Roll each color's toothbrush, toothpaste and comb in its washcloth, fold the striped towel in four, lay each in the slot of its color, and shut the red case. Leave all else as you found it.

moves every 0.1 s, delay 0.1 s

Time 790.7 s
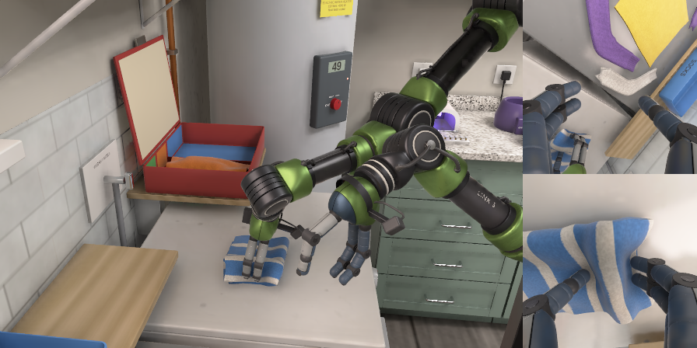C525 R496648458485599504478500402051t500466645i512534647m488534647e572572483 L523606398460588475425453453069t500543645i512458647m488457647e632607410

Rm500503500
Rt500498500i500501500m500501500
R502502502t500504499i500496499m500497499
Rt500509499i500493499m500493499
R502503502t500513498i500489499m500490499
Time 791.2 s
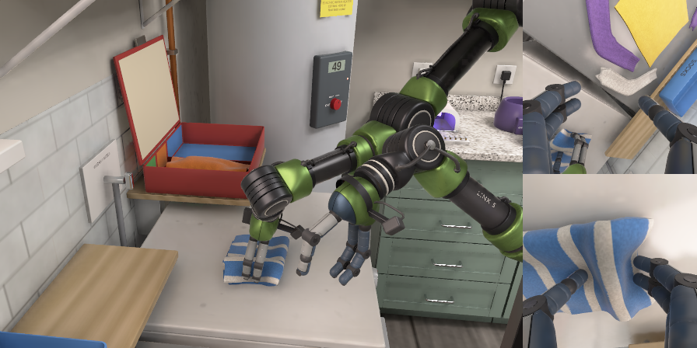C525 R496648459485599504478501402052t500465645i512535646m488534646e572572483 L523606398460588475425453453069t500543645i512458647m488457647e632607410

Rt500514497i500489498m500490498
Rt500513497i500489498m500490498
Rt500508499m500493499
Rt500504501i500495500m500496501
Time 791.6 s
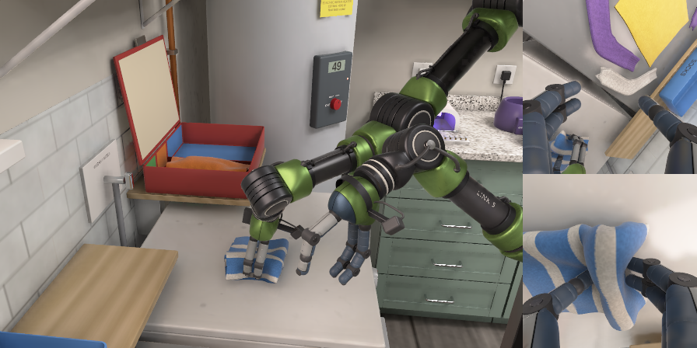C525 R496648459485599504478501402029t500478642i512525645m488524644e572572483 L523606398460588475425453453069t500543645i512458647m488457647e632607410

Rt500501501i500497500m500499501
R501503501t500500501i500498501m500500501
hold
R501503501t500499501i500499500
Rt500497502i500501501m500502501
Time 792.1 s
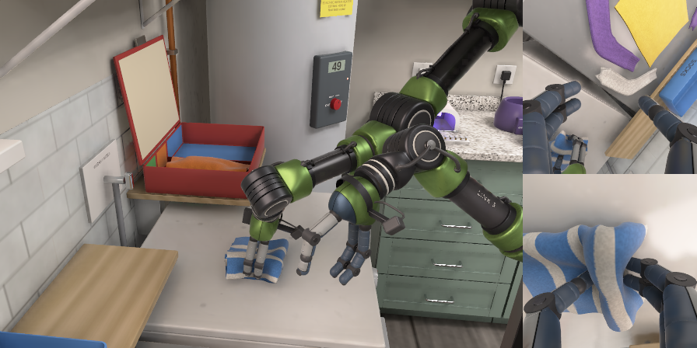C525 R496648459485599504478501402029t500477644i512524646m488523646e572572483 L523606398460588475425453453069t500543645i512458647m488457647e632607410

Rt500501501i500497500m500498500
R502502501t500506499i500494499m500494499
Rt500509498i500491498m500492498
R502503501t500510497i500490497m500491498
Rt500513496i500488497m500490497
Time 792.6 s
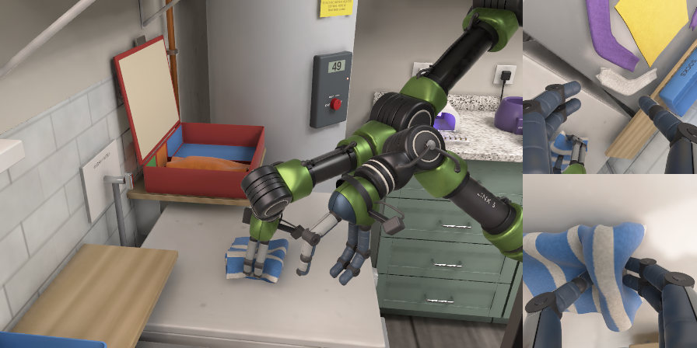C525 R496648459485599504478501403026t500479644i512522646m488521646e572572483 L523606398460588475425453453069t500543645i512458647m488457647e632607410

Rt500513496i500488497m500490497
Rt500513496i500488497m500490497
Rt500513496i500488496m500490497
Ri500488496m500490497
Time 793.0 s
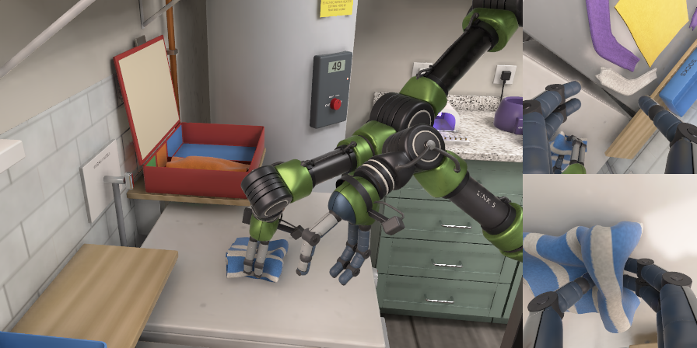C525 R496648459485599504478501403020t500482643i512520646m488518645e572572483 L523606398460588475425453453069t500543645i512458647m488457647e632607410

Rm500490497
hold
hold
R502503501
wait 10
R502499502
R502498502499500500500
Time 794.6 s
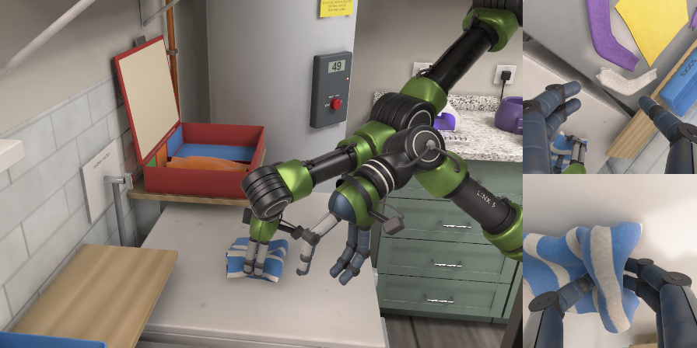C525 R496648459485599504478500402019t500483643i512520646m488518645e572572483 L523606398460588475425453453069t500543645i512458647m488457647e632607410

R503496502i500487496
R503494502t500512496m500489497
R503492502499499500500
R502490502500498500500
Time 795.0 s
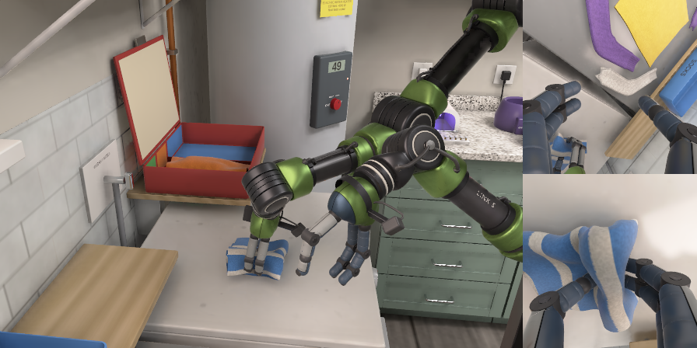C525 R497646459485599503478500402017t500484643i512519646m488518646e574575484 L523606398460588475425453453069t500543645i512458647m488457647e632607410

R502489502500498501500i500488496
R503488503501497501500t500512495
R503487503501496501500m500489496
R503485503502495501500
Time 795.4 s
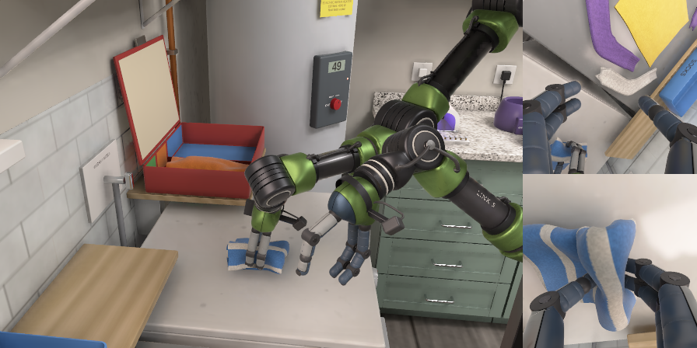C525 R497642459484599503481500402017t500484643i512518646m488517646e576578485 L523606398460588475425453453069t500543645i512458647m488457647e632607410

R504483504503495502500
R504482504504494502500
R504481505504493502500
R504482505504492502500
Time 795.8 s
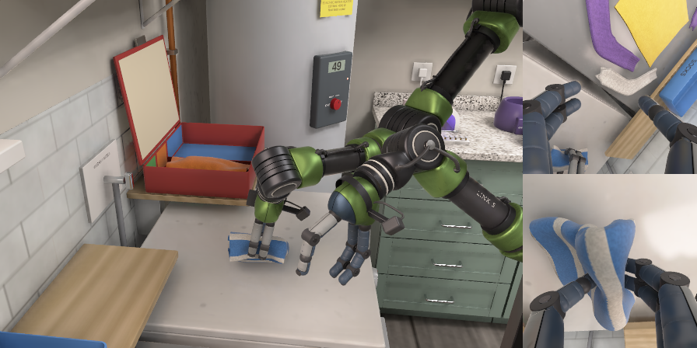C525 R498636461482598506488504401017t500484643i512518646m488517646e579581486 L523606398460588475425453453069t500543645i512458647m488457647e633607410

R504487504503494502500
hold
hold
hold
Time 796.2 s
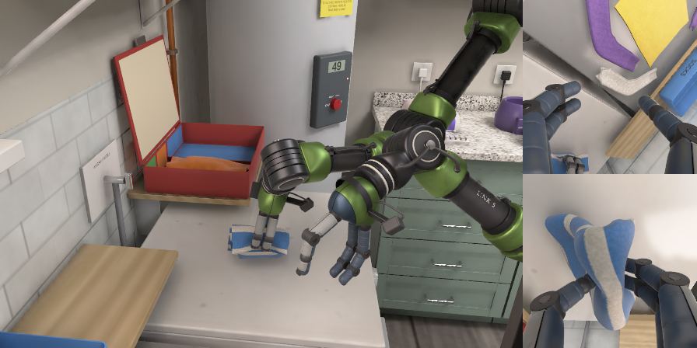C525 R498633461480598508493506400017t500484643i512518646m488517646e582583486 L523606398460588475425453453069t500543645i512458647m488457647e632607410

hold
hold
R500499500
hold
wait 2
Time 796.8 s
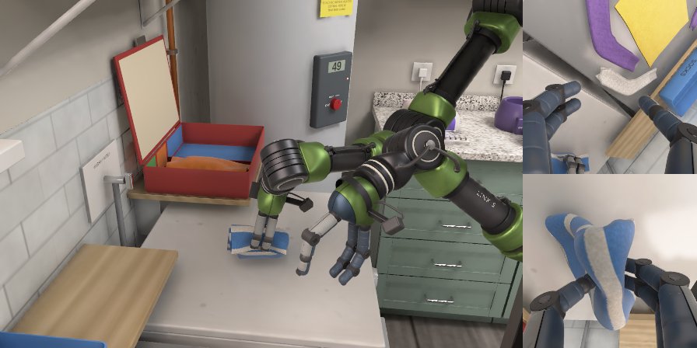C525 R498633461480598508493506400017t500484643i512518646m488517646e581582486 L523606398460588475425453453069t500543645i512458647m488457647e632607410

hold
R502493503502496500500
R504486505505492500500
R505480508506489500500
R505479509507488500500
R505479510507487501500
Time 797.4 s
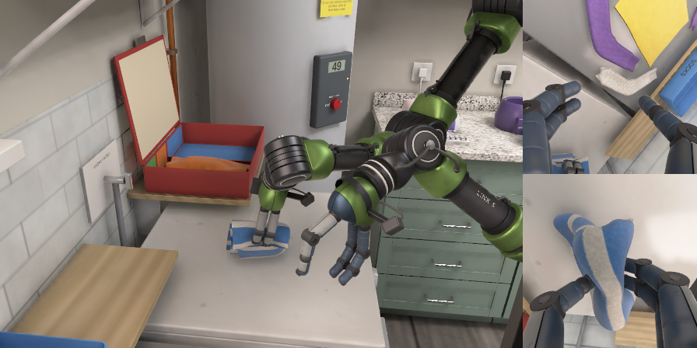C525 R499629463479597511502511401017t500484643i512518646m488517645e584585487 L523606398460588475425453453069t500543645i512458647m488457647e633607410

R504480511507487501500
R504480512506487501500
R504481513506487501500
R504481514505486501500
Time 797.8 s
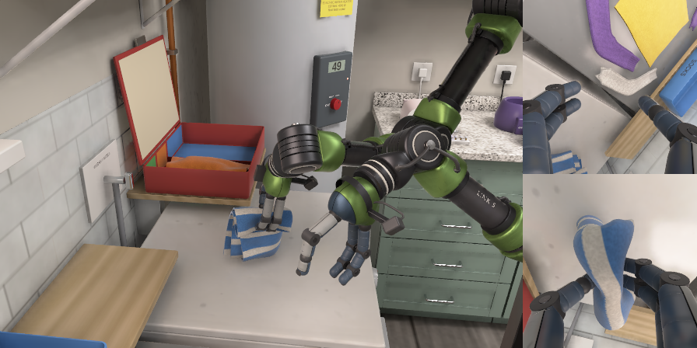C525 R500622467476596514517519403017t500484643i512518646m488517645e588588489 L523606398460588475425453453069t500543645i512458647m488457647e632607410

R504481515505486502500
R504481516505486502500
R504481517505486501500
R503482519505485500500
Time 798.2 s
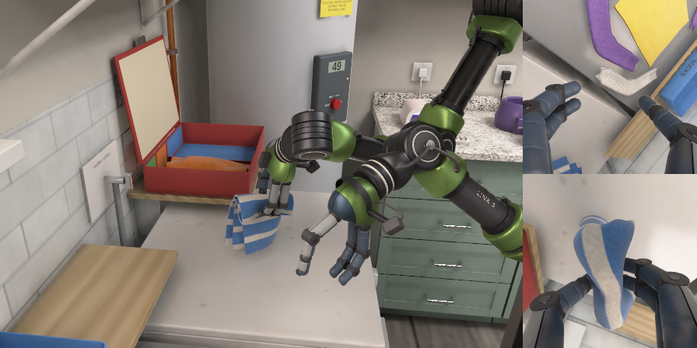C525 R501616472472595516533525409017t500484643i512518646m488517645e592592492 L523606398460588475425453453069t500543645i512458647m488457647e632607410

R503481521506484500500
R503482523506484500500
R503482524506484499500
R503483524506484499500
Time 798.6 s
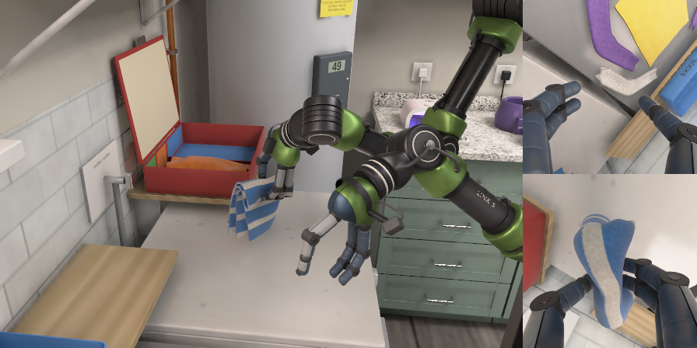C525 R501609479470594516549530418017t500484643i512518646m488517645e596596497 L523606398460588475425453453069t500543645i512458647m488457647e632607410

R502483525506484499500
R502483525506485499500t500512496
R502483526506485499500
R502484525506486499500
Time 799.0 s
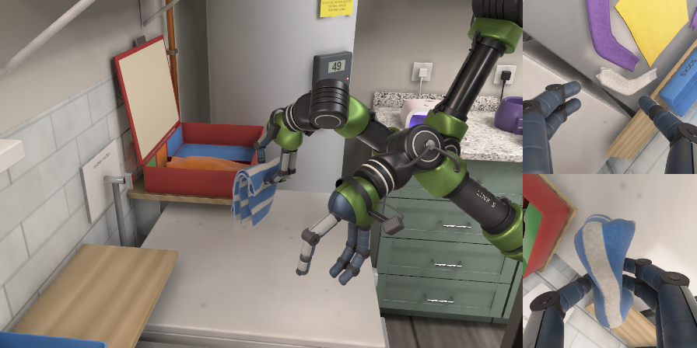C525 R502603487468593517564534431017t500484643i512518646m488517645e599598502 L523606398460588475425453453069t500543645i512458647m488457647e632607410

R502485525505486500500
R501486524505487500500i500488496
R500486524505487501500t500512495
R498486524505487501500
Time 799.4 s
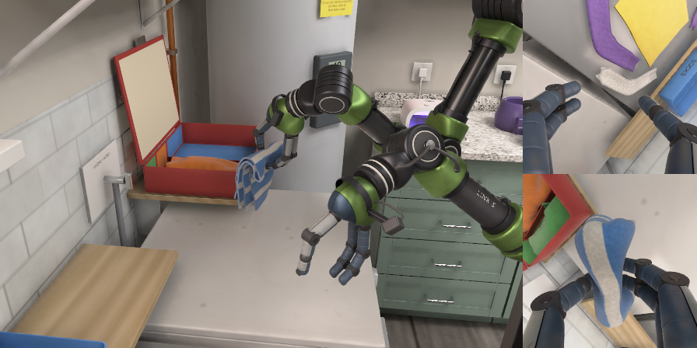C525 R502598496466592517574538445016t500484643i512518646m488517645e601600506 L523606398460588475425453453069t500543645i512458647m488457647e632607410

R497487524505488501500
R496487524505488501500
R495488524505489500500
R494488525504489500500
